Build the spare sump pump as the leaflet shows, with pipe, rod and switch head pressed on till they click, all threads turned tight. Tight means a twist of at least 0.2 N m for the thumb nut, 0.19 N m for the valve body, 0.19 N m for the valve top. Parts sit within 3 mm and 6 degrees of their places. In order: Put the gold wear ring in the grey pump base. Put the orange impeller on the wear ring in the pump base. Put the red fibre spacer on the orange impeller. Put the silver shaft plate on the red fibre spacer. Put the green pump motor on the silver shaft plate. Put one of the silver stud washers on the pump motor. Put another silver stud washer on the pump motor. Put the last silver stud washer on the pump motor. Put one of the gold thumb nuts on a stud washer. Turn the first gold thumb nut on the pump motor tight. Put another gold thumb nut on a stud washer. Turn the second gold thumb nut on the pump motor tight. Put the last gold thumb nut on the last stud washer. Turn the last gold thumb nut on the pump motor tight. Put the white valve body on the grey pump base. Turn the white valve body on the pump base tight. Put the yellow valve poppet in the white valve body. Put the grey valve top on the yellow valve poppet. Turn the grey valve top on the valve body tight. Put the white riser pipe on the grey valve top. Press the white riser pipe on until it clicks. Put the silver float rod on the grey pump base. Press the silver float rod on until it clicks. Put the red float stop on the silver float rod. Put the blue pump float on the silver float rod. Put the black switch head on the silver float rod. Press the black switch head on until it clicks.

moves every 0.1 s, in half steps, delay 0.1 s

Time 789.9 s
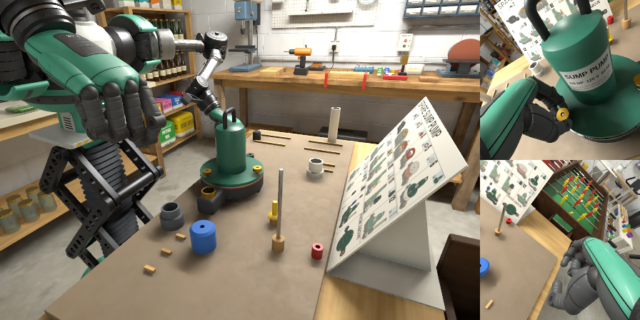C526 R466533329501600501594499465014t518526607i517568608m507543574r490541566l478539560e363513339 L494588446504598483406509534014t519469625i523438626m504442624r490460559l479461554e479517544

L502498500498506500500
L502498500500526500500
L502498498500544500500t497464483r500499499l500499499
L502498498498534500500
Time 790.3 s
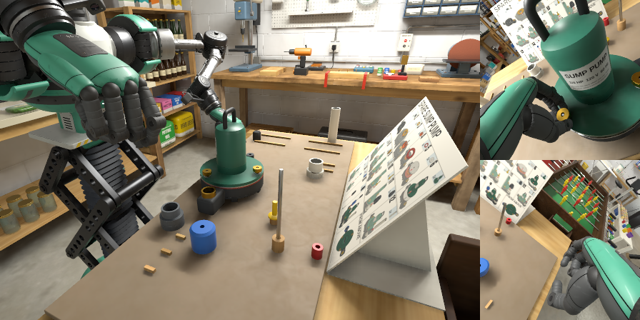C526 R466534328501600501594499465014t518526607i517568608m507543574r490541566l478539560e363513339 L494588446501598483411509545014t520469625i522438625m505441625r490459557l479460552e477516548

Lt494464483m500513494r500498499l500499499
hold
Lt492464482m500512494
Lt496472489i499515495m500509496
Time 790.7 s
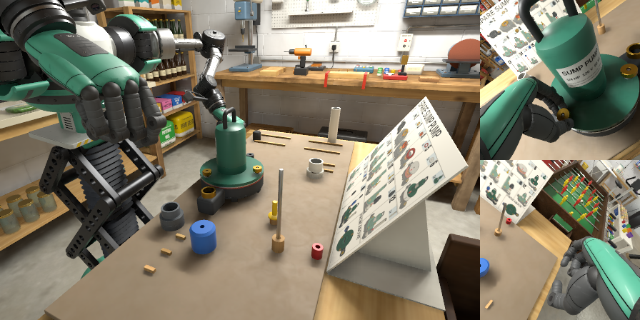C526 R466534328501600501594499465014t518526607i517568608m507543574r490541566l478539560e363513339 L494588446499598482416509553014t521469625i522439625m506442624r490458556l478458551e476516550

L500498500t497490498i500505499m500503499
Lt500501500i500499500m500499500
Li499499500
Lt499501500i499498500m500498500
Lt499501500i500498500m500498500
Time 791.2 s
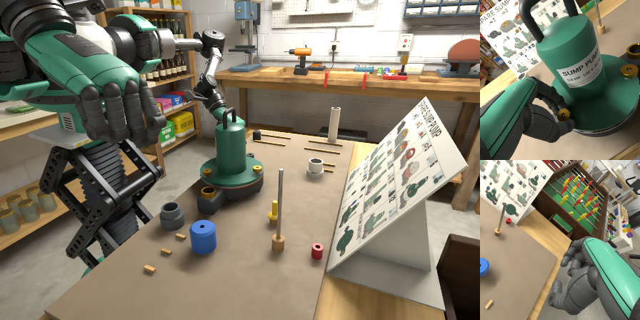C526 R466534328501600501594499465014t518526607i517568608m507543574r490541566l478539560e363513339 L494588446499598482416509554019t522472625i522437626m506440625r490457556l478458551e476516550

Lt498505500i500495500m500494500r500501501l500501501
Lt496506499i501495500m500491500r500501502
Lt495504499m500493500r500502506l501502505
Lt496500499r500501505l501501504
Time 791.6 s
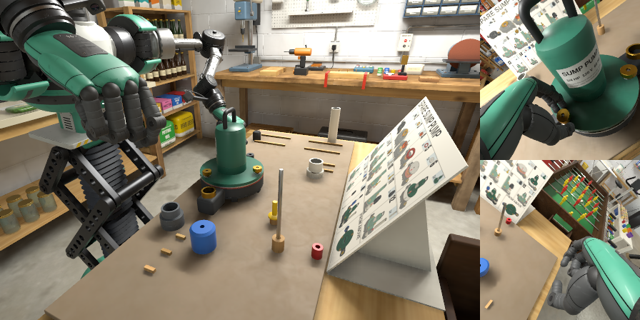C526 R466534328501600501594499465014t518526607i517568608m507543574r490541566l478539560e363513339 L494588446499598482416509554031t518477625i523432626m506432625r490459558l478460553e476516550

Lt497499500l501502504
Lr500500502l500501504
Lt499499500r500500502l500500504
Li501500500m501500501
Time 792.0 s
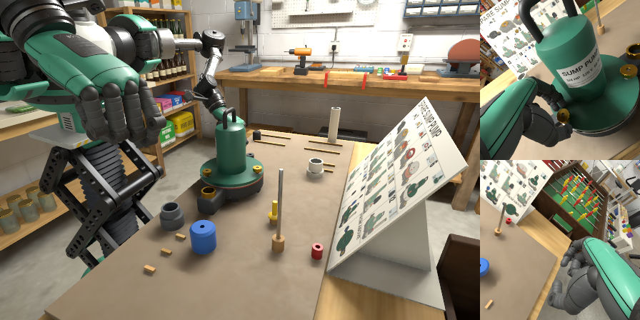C526 R466534328501600501594499465014t518526607i517568608m507543574r490541566l478539560e363513339 L494588446499598482416509554030t515476624i523431626m506431625r490460563l479461558e476516550

Lr500500502
L500498500500496500500t500498500i501502499m500502500r500500503
L498498500502472500500t500496499i500503499r500500502e513500476
L496500499502448500500t500490498i499506498m500504498r500500499l500500498
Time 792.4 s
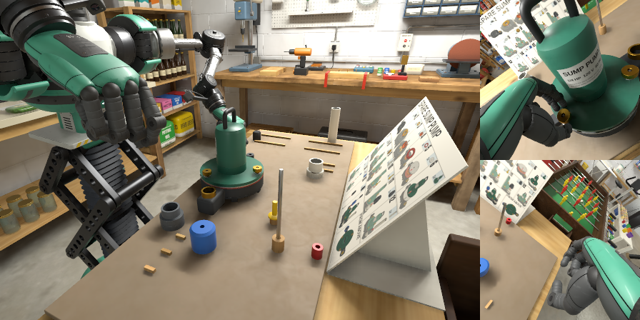C526 R466533329501600501594499465014t518526607i517568608m507543574r490541566l478539560e363513339 L494587446501598482412509546027t515474624i524433625m506432625r490460566l479461560e477516548

L498500498502434498500t500498500i500501500m500501500r499500500l501500500
L498500498502434498500t501493499i499503500m500504499r500500499l500500499e527516427
L500498498500458498500t503481494i499507498m500508497r500500498l500500498
Lt504468487i498515495m499515494r500500497
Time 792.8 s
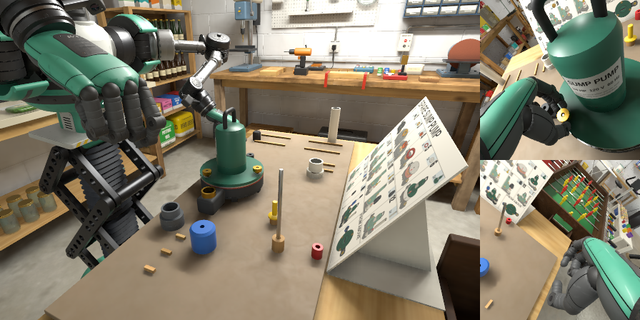C526 R466534328501600501594499465014t518526607i517568608m507543574r490541566l478539560e363513339 L494587446508598484401510507018t515470624i523436625m506437624r490460564l479461558e482519536

Lt504467485i498515494m499513494r500500497l501500497
L504498501500504500500t505466484i498517494m499514494r500500497
L504498501500522500500r500500497l501499498
L506498499500540500500i497517494r500500497l500499498
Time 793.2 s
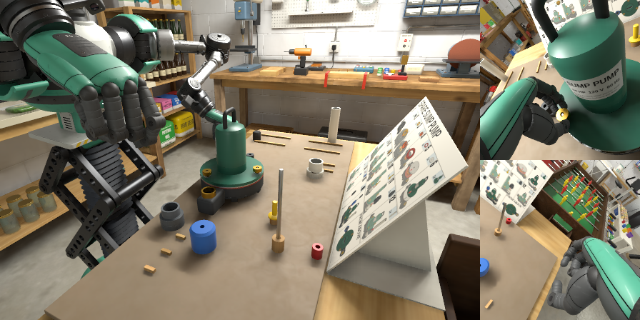C526 R466534328501600501594499465014t518526607i517568608m507543574r490541566l478539560e363513339 L493588446507598484401509513014t516468623i524438624m505439623r490460561l479460555e482519538

L506498499500550500500i497517494m501512495l500500498
L506498499500554500500t502467484r500499497l500500498e481480545
L504498497500554500500
L501498494500552500500t497466484i497518493m500509496l500499498
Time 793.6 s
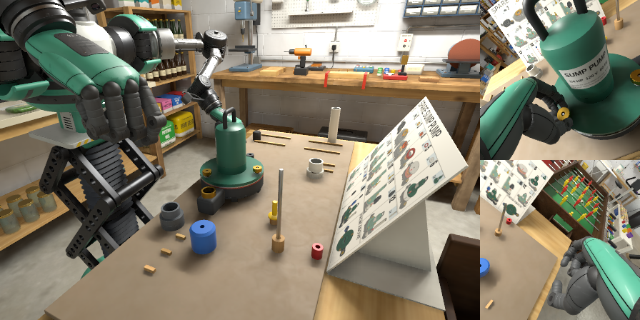C526 R467533329501600501594499465014t518526607i517568608m507543574r490541566l478539560e363513339 L494588447500599483413509548013t523468623i524437625m506442622r490459557l479460553e477515548

L499496494498534498500
L497496494498514498500t492466484m500507497r499499499l500499499
hold
Lt490467484i498519493r499499499
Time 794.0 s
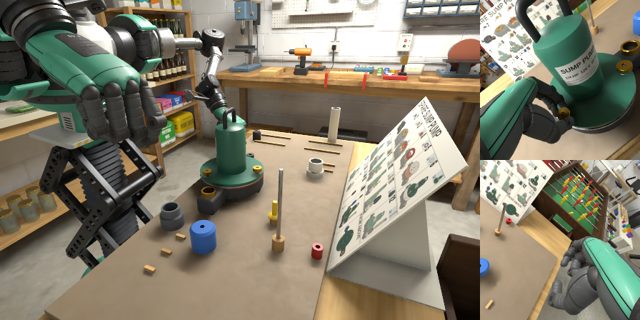C526 R467533329501600501594499465014t518526607i517568608m507543574r490541566l478539560e363513339 L494588446499599483420509560013t523467623i523437625m505442622r490458556l478459551e476515550

Lt496475490i499514495m500506498
Lt497491497i499505498m500503499
Lt501500500i499499500m500500499
Lt500501500i499498500m500499500
Lt500501500i500498500m500498500
Lt500501499i500497500m500498500
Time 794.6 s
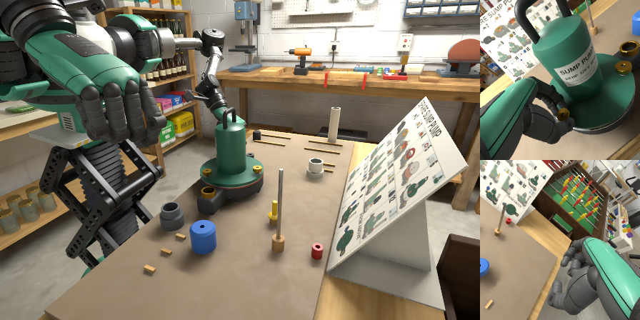C526 R467534328501600501594499465014t518526607i517568608m507543574r490541566l478539560e363513339 L494588446499598483421509560017t524470624i523435625m505440623r490458556l478459551e476515550

Lt499505500i500496500m500495500r500501502l500501501
Lt495506500m501493501l500500503
Lt494504501i501498500m502493502r500501506l500501503
Lt494502501i501499501r500501504l501502506
